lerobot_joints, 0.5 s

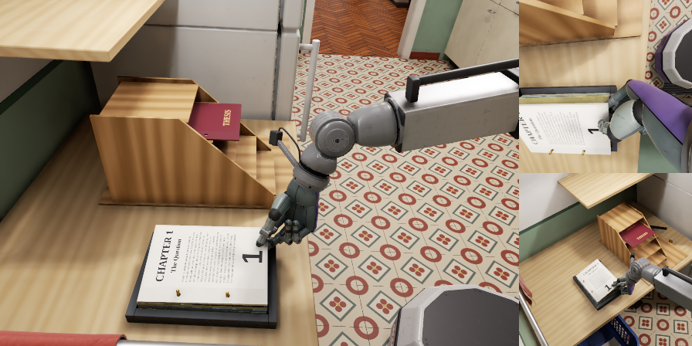R joints -29 79 172 16 -58 134, 682 417 60, 35 81 -47, -12 -45 -88, 8, tips 12 37 121, 24 61 123, 6 57 123, -8 29 64, -18 31 56. Torso joints 699. Base. Camera 530 846 576, 28 -73 -62, -92 -39 4
{"j1.pos": -28.8, "j2.pos": 78.8, "j3.pos": 172.4, "j4.pos": 15.8, "j5.pos": -57.9, "j6.pos": 133.6, "grip.pos": 8, "thumb_x.pos": 11.8, "thumb_y.pos": 36.7, "thumb_z.pos": 121.1, "index_x.pos": 23.8, "index_y.pos": 61.4, "index_z.pos": 122.7, "middle_x.pos": 6.4, "middle_y.pos": 57.0, "middle_z.pos": 123.3, "ring_x.pos": -8.3, "ring_y.pos": 28.7, "ring_z.pos": 64.0, "little_x.pos": -18.3, "little_y.pos": 30.6, "little_z.pos": 56.5, "t1.pos": 698.7, "forward.pos": 0.0, "left.pos": 0.0, "turn_left.pos": 0.0}

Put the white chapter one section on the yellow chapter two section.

{"j1.pos": -29.3, "j2.pos": 79.2, "j3.pos": 135.8, "j4.pos": 15.3, "j5.pos": -58.3, "j6.pos": 134.2, "grip.pos": 13, "thumb_x.pos": 11.9, "thumb_y.pos": 34.1, "thumb_z.pos": 121.4, "index_x.pos": 23.8, "index_y.pos": 63.5, "index_z.pos": 122.1, "middle_x.pos": 6.1, "middle_y.pos": 59.8, "middle_z.pos": 122.7, "ring_x.pos": -7.4, "ring_y.pos": 28.7, "ring_z.pos": 64.0, "little_x.pos": -16.7, "little_y.pos": 30.6, "little_z.pos": 56.6, "t1.pos": 698.8, "forward.pos": 0.0, "left.pos": 0.0, "turn_left.pos": 0.0}
